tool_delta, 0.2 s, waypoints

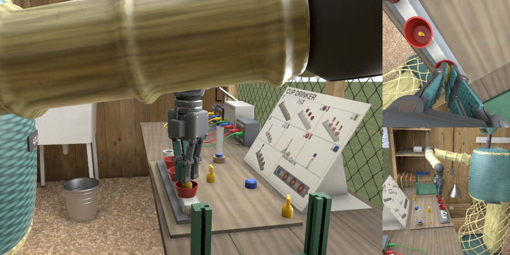R -6 271 750, -1 100 0, 78 1 -62, 7. Base. Camera 374, 0 21 98, 100 -1 0

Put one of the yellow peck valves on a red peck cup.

R501501501500499551493 B500500500
